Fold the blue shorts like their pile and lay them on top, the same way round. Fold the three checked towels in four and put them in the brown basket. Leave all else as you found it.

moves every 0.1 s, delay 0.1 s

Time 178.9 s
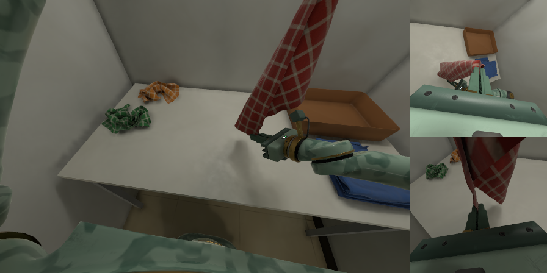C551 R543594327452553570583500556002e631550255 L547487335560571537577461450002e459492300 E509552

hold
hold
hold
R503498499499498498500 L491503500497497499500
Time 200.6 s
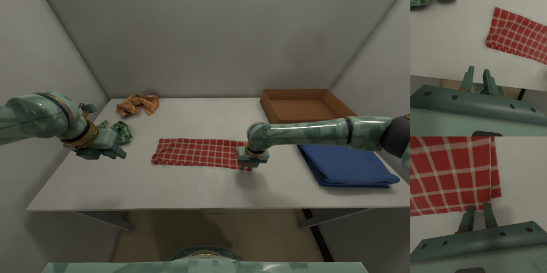C548 R546636325501600500600499499022e604551296 L430596312508598521600492501022e368542256 E500549

R500501499
hold
R500501499
R500501500
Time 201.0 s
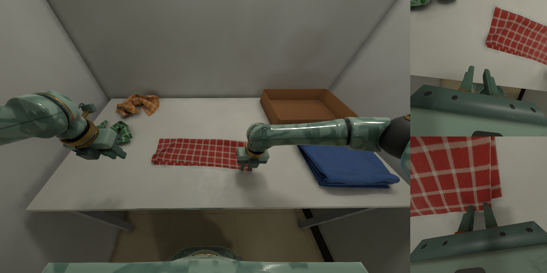C548 R546637325501600500600499499022e604551296 L430596312508598521600492501022e368542256 E500549

R502501501
R504500501
R506501502
R506501502
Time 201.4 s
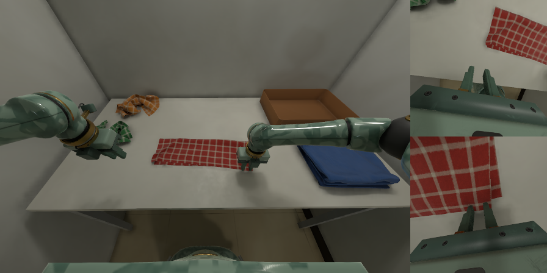C548 R547637325501600500600500499022e604551295 L430596312508598521600492501022e368542256 E500549

R507501502
R507501502
R507501502
R507501503
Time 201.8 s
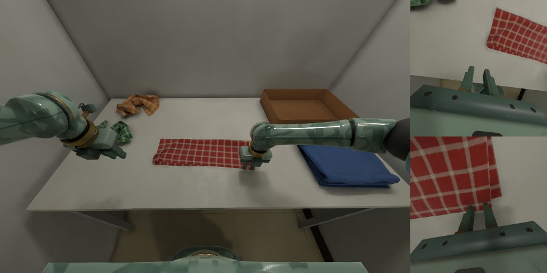C548 R549637326500600500600500499022e606551294 L430596312508598521600492501022e368542256 E500549

R506501502
hold
hold
hold
R501492500
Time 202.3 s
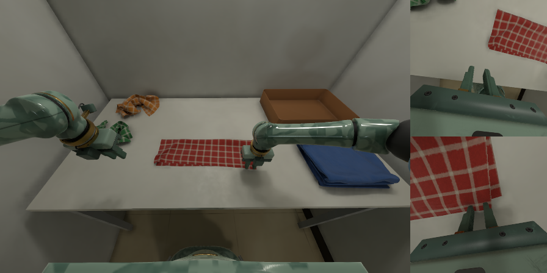C548 R551637327500600500600500499022e607551294 L430596312508598521600492501022e368542256 E500549

R501486500500500500504
R500485501501500501500
R500487504502500501508
R502489511503501501500
